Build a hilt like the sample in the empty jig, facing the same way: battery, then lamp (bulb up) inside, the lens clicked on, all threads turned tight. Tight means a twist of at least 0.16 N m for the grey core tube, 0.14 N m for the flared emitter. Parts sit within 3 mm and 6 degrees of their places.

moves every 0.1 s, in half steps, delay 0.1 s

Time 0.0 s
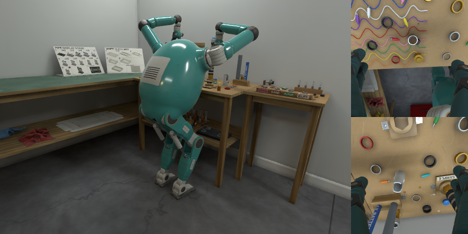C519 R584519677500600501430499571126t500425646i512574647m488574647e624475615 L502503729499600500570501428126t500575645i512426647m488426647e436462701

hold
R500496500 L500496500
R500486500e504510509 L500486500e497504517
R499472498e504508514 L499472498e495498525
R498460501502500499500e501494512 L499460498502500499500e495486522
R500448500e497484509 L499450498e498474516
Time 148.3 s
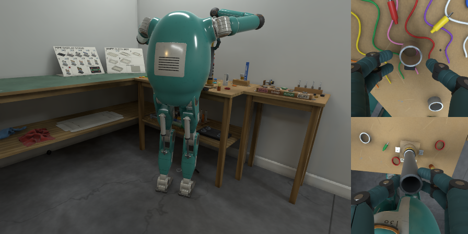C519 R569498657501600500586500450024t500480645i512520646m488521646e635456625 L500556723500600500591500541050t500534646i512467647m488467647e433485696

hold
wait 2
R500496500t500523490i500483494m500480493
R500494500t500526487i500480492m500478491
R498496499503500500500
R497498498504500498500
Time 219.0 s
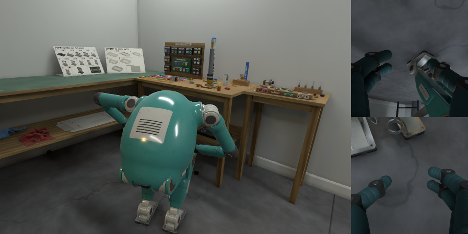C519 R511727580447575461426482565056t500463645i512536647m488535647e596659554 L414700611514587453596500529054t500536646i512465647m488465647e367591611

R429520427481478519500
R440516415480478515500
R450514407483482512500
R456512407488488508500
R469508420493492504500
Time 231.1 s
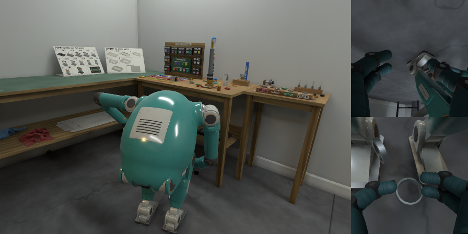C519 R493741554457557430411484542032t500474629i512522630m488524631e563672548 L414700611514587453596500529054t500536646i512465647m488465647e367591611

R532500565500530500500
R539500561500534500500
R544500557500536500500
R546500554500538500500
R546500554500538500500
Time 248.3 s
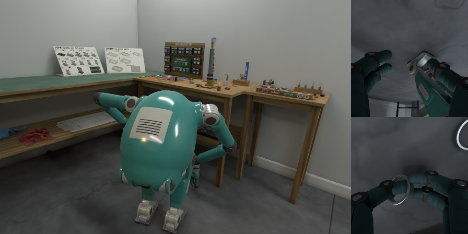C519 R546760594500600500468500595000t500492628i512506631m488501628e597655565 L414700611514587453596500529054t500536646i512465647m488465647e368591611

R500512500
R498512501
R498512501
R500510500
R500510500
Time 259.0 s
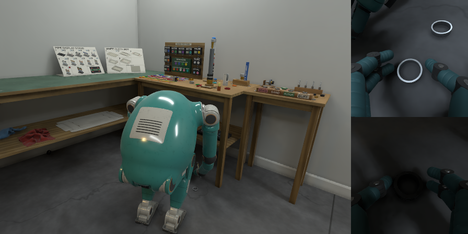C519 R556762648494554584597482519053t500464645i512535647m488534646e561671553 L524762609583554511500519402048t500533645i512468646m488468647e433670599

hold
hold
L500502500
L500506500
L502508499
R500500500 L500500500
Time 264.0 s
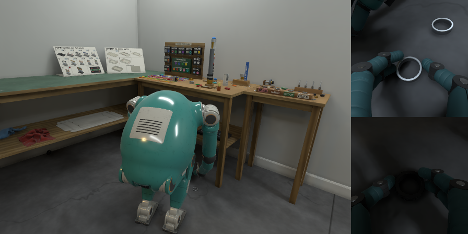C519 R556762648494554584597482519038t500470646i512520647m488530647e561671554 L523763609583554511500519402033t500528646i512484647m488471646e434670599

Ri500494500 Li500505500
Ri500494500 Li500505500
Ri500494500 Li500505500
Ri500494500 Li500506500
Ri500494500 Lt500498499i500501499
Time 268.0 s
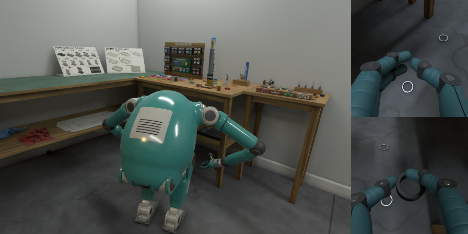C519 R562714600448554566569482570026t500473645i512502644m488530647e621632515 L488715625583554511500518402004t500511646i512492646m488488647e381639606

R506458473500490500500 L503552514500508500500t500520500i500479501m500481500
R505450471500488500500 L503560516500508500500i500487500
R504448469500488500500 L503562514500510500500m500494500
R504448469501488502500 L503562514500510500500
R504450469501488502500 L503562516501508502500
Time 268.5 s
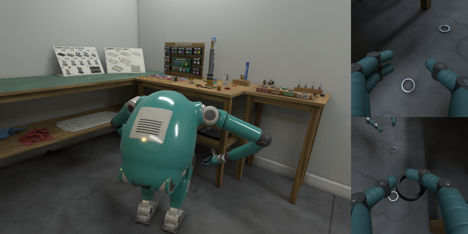C519 R563702592442554560562482576026t500473645i512502644m488530647e627618515 L489730628584554505493519402048t500534646i512468646m488468647e392640620

R505452471500488500500 L504564513501508502500
R504458475500490500500 L503562514500508500500
R504466480500492500500 L503562516500508500500
L503564514501508502500
R501494496 L504562513501508502500e572534501
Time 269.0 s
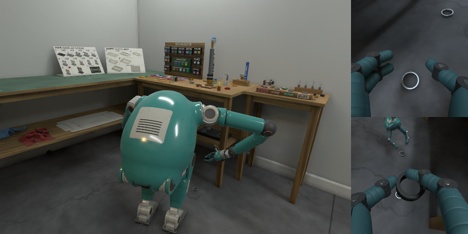C519 R564691585436555555555482582026t500473645i512502644m488530647e631602516 L490747632584554498486519403049t500534646i512468646m488468647e408647626

R500500500501500502500 L502552512501508502500
L502536512
L500520506500502500500
L501508502
hold
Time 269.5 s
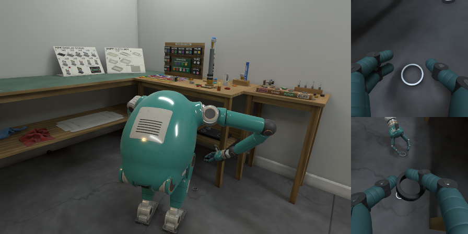C519 R564691585436554555555482582026t500473645i512502644m488530647e631602517 L490757634584554494481519404049t500534646i512468646m488468647e423654624

hold
L497512499t500499500m500501500
L495524497t500495499i500503500m500504499
L497526497t500499500i500500501m500501500
L500522500i500501500
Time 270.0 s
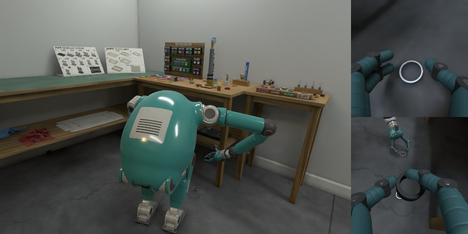C519 R564691585436554555555482582026t500473645i512502644m488530647e631602516 L489760634584554494482519404045t500531645i512469646m488469646e425657622

L500514500t500501500
hold
hold
hold
L500502500
L500504500
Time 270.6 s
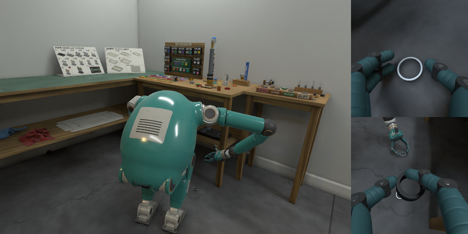C519 R564691585436554555555482582026t500473645i512502644m488530647e631602516 L489762634584554494482519404046t500532645i512469646m488469647e429659619

L500508500
L500508500
L500500500
hold
Lt500501501
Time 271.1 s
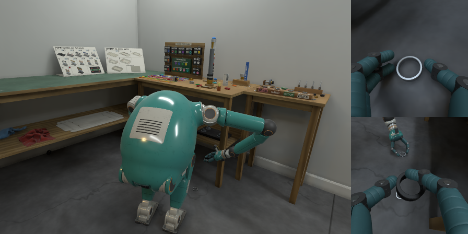C519 R564691585436554555555482582026t500473645i512502644m488530647e631602516 L489763634584554494481518403045t500532645i512469646m488469647e430660618

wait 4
Lt500496500i500504500m500504500
Lt500495500i500505500m500505500
Lt500495500m500505500
Lt500498500i500501500m500502500
Lt500496499i500502500m500503499
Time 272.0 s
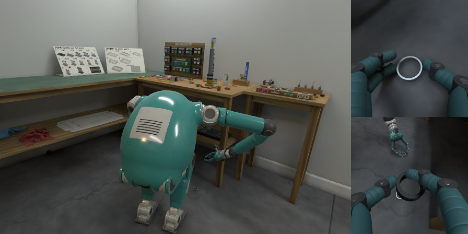C519 R564691585436554555555482582026t500473645i512502644m488530647e631602516 L489763634584554494482519404038t500528646i512473646m488472647e430660618

Lt500497499i500501500
L502498499t500496499i500502500m500504499
L508488493
L520476485
L539476472
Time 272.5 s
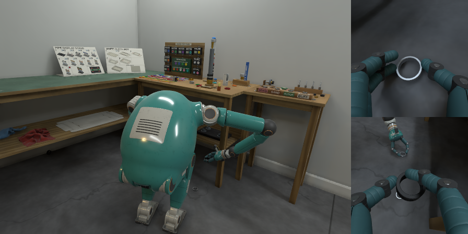C519 R564691585436554555555482582026t500473645i512502644m488530647e631602516 L491761633584554495482519403036t500526645i512475646m488472647e429659619

L559484457m500505499
L573492446
L578498442
L581500439
L581498441
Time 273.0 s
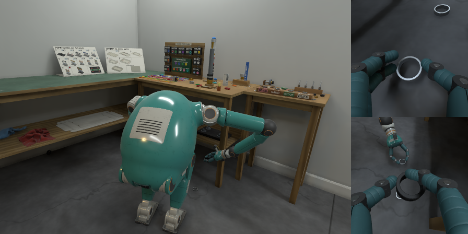C519 R564691585436554555555482582026t500473645i512502644m488530647e631602516 L508758620584554494482519404035t500526645i512475646m488473647e428659620

L581498441
L580498442
L581498441
L581500439
L578500442
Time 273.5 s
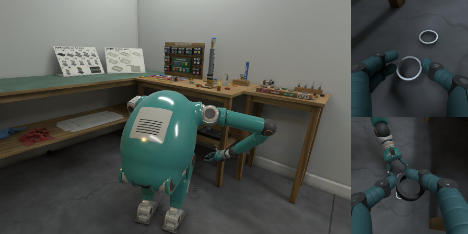C519 R564691585436554555555482582026t500473645i512502644m488530647e631602516 L530758605584554494481519404035t500526645i512475646m488473647e437665611

L574500445
L559504457
L540506470
L520504485
hold
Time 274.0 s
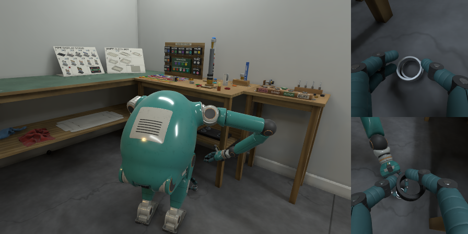C519 R564691585436554555555482582026t500473645i512502644m488530647e631602516 L545759593584554494481519404035t500526645i512475646m488473647e450669600

L500500500
Li500501499
Lt500495499i500502499m500506499
L502504499t500494498i500503499m500507498
L502506499
L502506499t500494499i500502500m500508499
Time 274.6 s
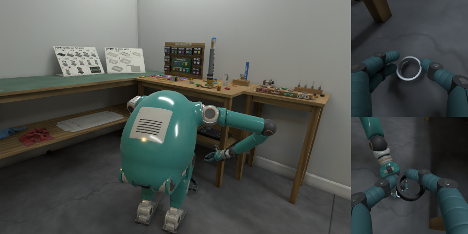C519 R564691585436554555555482582026t500473645i512502644m488530647e631602516 L546760593584554494482519404033t500525645i512478645m488473647e452669599

L502506499t500496499i500501500m500506499
Lt500499500i500499500m500502500
Lt500502500i500498500m500498500
Lt500504500i500497500m500497500
Lt500504500i500496500m500496500
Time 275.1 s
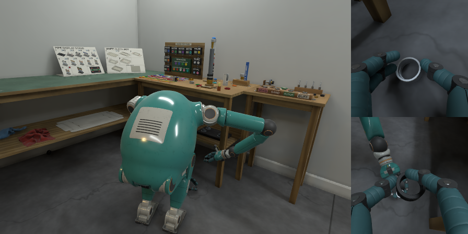C519 R564691585436554555555482582026t500473645i512502644m488530647e631602516 L546760593584554494482519404034t500525645i512477645m488472647e454669598

Lt500503500
Lt500503500i500496500m500499500
Li500496501
Lm500501500
L500506500
L500510500t500497501i500503501m500504500
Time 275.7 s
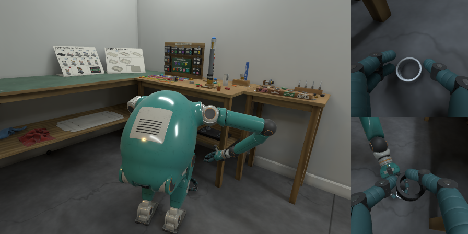C519 R564691585436554555555482582026t500473645i512502644m488530647e631602516 L546761593584554494482519404043t500530645i512471646m488470647e454669598

L500508500t500496500i500504500m500505500
Lt500496500i500505500m500505500
Lt500498500i500505500m500501500
Lt500501500i500505500
Li500505500
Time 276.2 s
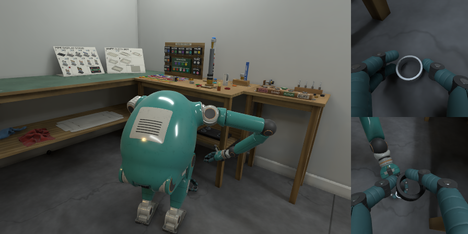C519 R564691585436554555555482582026t500473645i512502644m488530647e631602516 L546762593584554494481519404036t500528645i512477647m488472647e456668598

Li500505500
Li500505500
Li500505500
Li500505500
Li500505500
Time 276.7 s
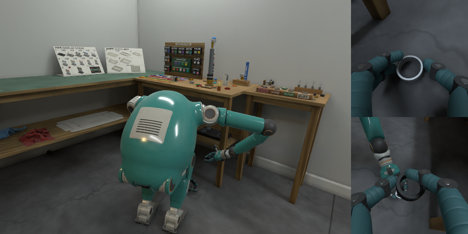C519 R564691585436554555555482582026t500473645i512502644m488530647e631602516 L546762593584554494482519404034t500529645i512484647m488472647e456668598

Li500505500
Li500505500
Li500505500
Li500505500
Li500505500
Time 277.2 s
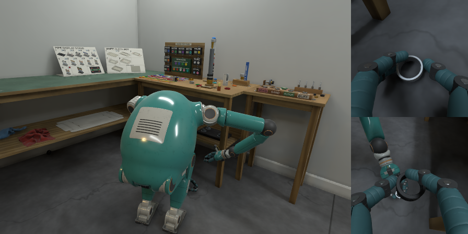C519 R564691585436554555555482582026t500473645i512502644m488530647e631602516 L546762593584554494481519404030t500529645i512491647m488472647e456668598

Lt500497499i500501499m500502499
Lt500494499i500503498m500505499
L500498500t500491498i500504497m500507498
L499490498t500494499i500503499m500506499
L499482498m500507499
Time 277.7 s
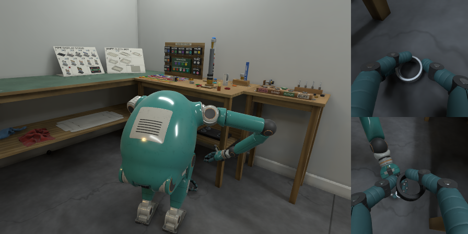C519 R564691585436554555555482582026t500473645i512502644m488530647e631602516 L546762593584554494482519404024t500526645i512496645m488473646e456668598

L500476500t500495499
L501478502i500501500m500508499
Rt500506499m500488497 L500486500
Lt500494499m500509498
L500500500i500501500
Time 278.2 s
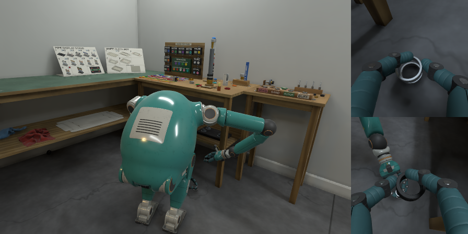C519 R564691585436554555555482582026t500473645i512502644m488530647e631602516 L546757593584554494481519404023t500526645i512498645m488473647e449669599

hold
L498498501
L482494510500498500500
L461486522500496500500
L437472532500494500500
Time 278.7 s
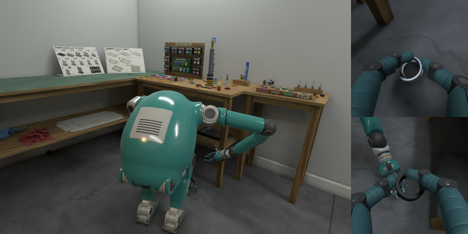C519 R564691585436554555555482582026t500472646i512502644m488529646e631602516 L543756594584554495482519403023t500526645i512498645m488473647e447669600

L424458538500494500500
L420446544500494500500
L424440543500494500500
L423436541499494498500
L427434539499494498500
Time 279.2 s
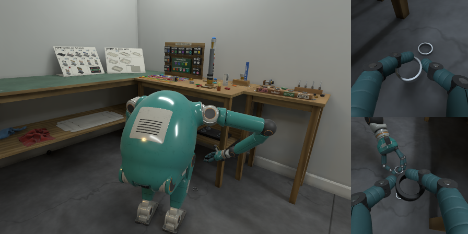C519 R564691585436554555555482582026t500472646i512502644m488529646e631602516 L524743605584555500487519403023t500525645i512498645m488473647e419666602

L427432539500494500500
L431430538500494500500
L432428537499494498500
L432426537499494498500
L432424536499494498500
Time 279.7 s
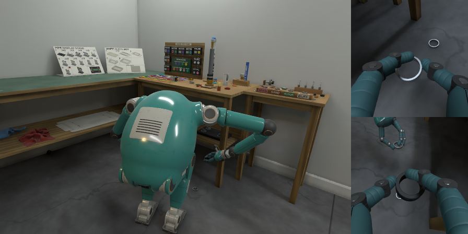C519 R564691585436554555555482582026t500472646i512502644m488529646e631602516 L505724615584555504493519402023t500525645i512498645m488473647e396654603

L432424536500494500500
L434422535500494500500
L436422534499494498500
L437422534499494498500
L443426532
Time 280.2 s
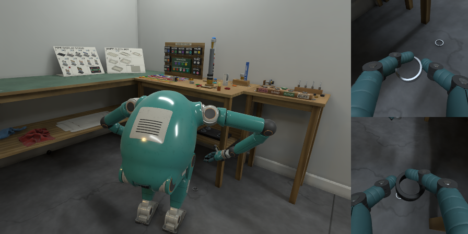C519 R564691585436554555555482582026t500472646i512502644m488529646e631602516 L487703624583555508498518402023t500525645i512498645m488473647e378634606

L456440525500496500500
L468458517
L484480508
hold
L500500500
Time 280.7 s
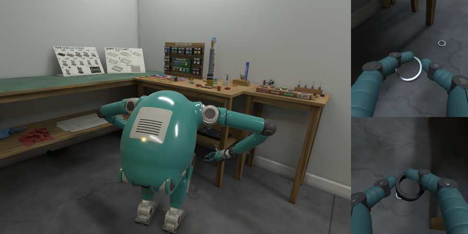C519 R564691585436554555555482582026t500472646i512502644m488529646e631602516 L478691629583555510500518402023t500525645i512498645m488473647e371616610

L500500500
hold
R500496500 L500498500
R500492500e500490500 L500492500e498496494
R500484500e500484500 L500484500e498488494
R500478500e500478500 L500478500502500499500e499480498
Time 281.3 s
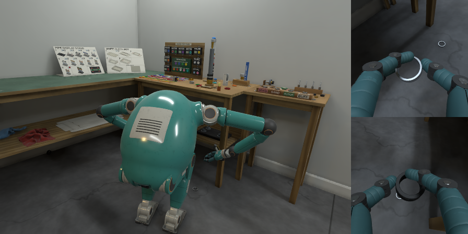C519 R564690585436554555555482582026t500472646i512502644m488529646e631601517 L478690629583555510500518402023t500525645i512498645m488473647e370615610

R500472500e500472500 L500472500e500472500
R500464500e499464498 L500464500e500464500
R500456500e499458498 L500456500e499458498
R500450500e499452498 L500450500e499454498
R500452500502500499500e499452498 L500452500e499454498
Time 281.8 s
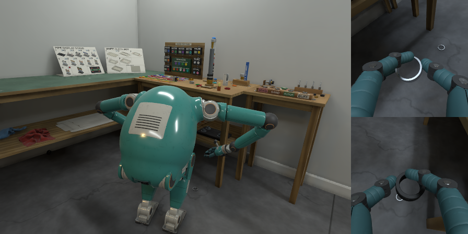C519 R564680585436554555555482582026t500472646i512502644m488529646e631592516 L478680629583555511500519402023t500525645i512498645m488473647e370607609

R500454500e497456497 L500454500e502454499
R501456502e497458497 L502454499e503452501
R500458500e496458495 L503456501e505452503
R500456500e496456495 L501456502i500501499m500510497e505450503
R500456500e496456495 L500456500e505448503
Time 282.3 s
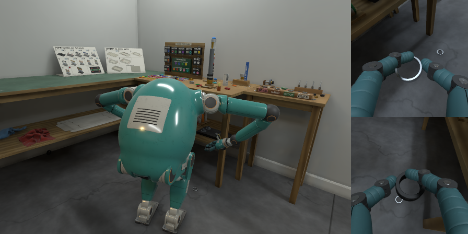C519 R564668585436554555555481582026t500472646i512502644m488529646e631580515 L478668629583555511500519402023t500525645i512498645m488473647e371594609

R500456500e496458495 L500456500e505448503
R500460500e496460495 L500460500e505452503
R501462502e497462497 L500462500502500499500e505454503
R500460500e497460497 L502458499e507452502
R500456500e497456497 L502456499e508448504
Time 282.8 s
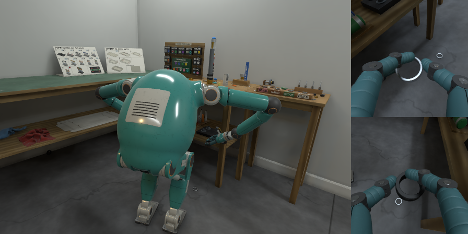C519 R564656585436554555555481581026t500472646i512502644m488529646e630569514 L478656629583554511501520402022t500526645i512499644m488474646e372581610

R500454500e497454497 L500454500e506446506
R500458500e497458497 L500458500e506450504
R500460500e497460497 L500460500e504454501
R500460500e497460497 L500460500e504456501
R501460502e497460499 L500462500e504458501
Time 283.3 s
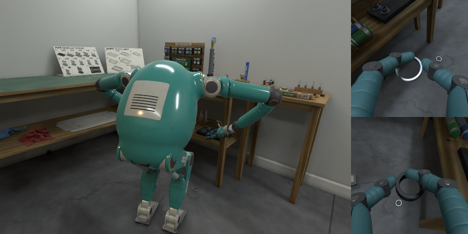C519 R564645585436554555555481581026t500472646i512502644m488529646e629558513 L478645629583554512501520402022t500526645i512499644m488474646e373568611

R500462500e497462499 L502462499e504458501
R500460500e497460499 L502460499e504456501
R500458500e497458499 L499458498e503454501
R500462500e497462499 L500460500e503456501
R500464500t500508498m500490498e497464499 L500464500e504458501
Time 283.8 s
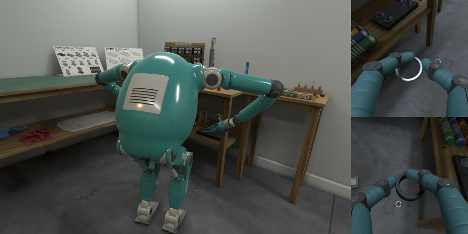C519 R564634586436554555555481581026t500472646i512502644m488529646e628547513 L478634629583554512501520402022t500526645i512499644m488474646e374556611

R500460500e497460499 L500460500e504456501
R500454500e499456498 L501454502e502452499
R500456500e499458498 L500458500500502500500e502456499
R500458500e499458498 L500458500e502456499
R501458502e499458498 L500458500e502456499
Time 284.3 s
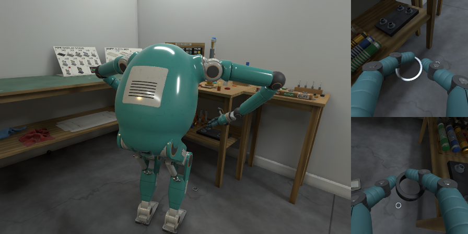C519 R564623585436554555555481581026t500473645i512502644m488529646e628536512 L478623629583554511500520402022t500526645i512499644m488474646e375544611

R500456500e499456498 L500456500e502454499
R500458500e499458498 L500458500e503456501
R500460500e499462498 L501460502e503458501
R500464500e497464499 L500464500e502462499
R500460500e497462499 L500460500e504458499
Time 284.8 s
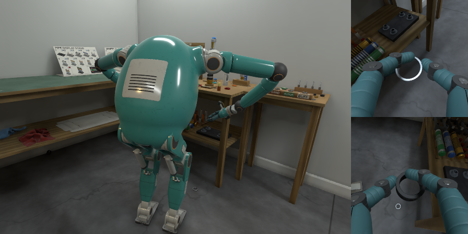C519 R564612585436554555555481581026t500473645i512502644m488529646e627525512 L478612630583554511500520402022t500526645i512499644m488474646e376532611

R501456502e497456499 L500456500e504454499
R500456500e497454499 L500454500e504452501
R500456500e497456499 L500456500e504452499
R500458500e497458499 L500458500e504454499
R500458500e497458499 L500458500e506454498
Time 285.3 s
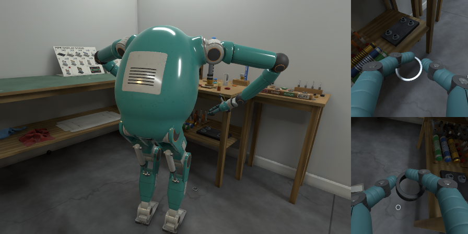C519 R564600586436554555555481581026t500473645i512502644m488529646e627514511 L478600630583554511500520402022t500526645i512499644m488474646e376520610

R499464498e496462499 L501464497e508456499
R500466500e493464498 L502468499e511456501
R500474500e494472500 L500474500e510462499
R499484496e496480499 L499482498498500501500e508474497
R499492496 L499492496e504486499
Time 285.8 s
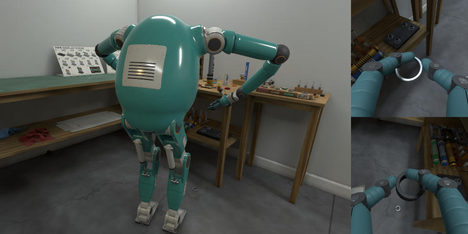C519 R564592586436554555555481581026t500473645i512502644m488529646e625504511 L478592630583554511500520402022t500526645i512499644m488474646e379509610

R499494498498500501500 L499496496
R499498498
hold
hold
L501498502
hold
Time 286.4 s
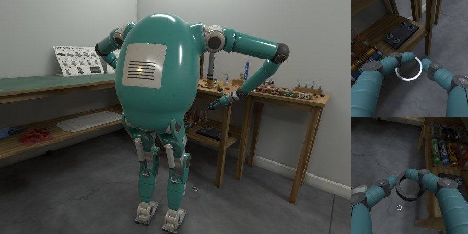C519 R564591585436554555555483582026t500473645i512502644m488529646e625503511 L478591629583554511500519402022t500526645i512499644m488474646e379507610

R501498502 L503482501
L508460504
L522434508
L537418511
L549410515
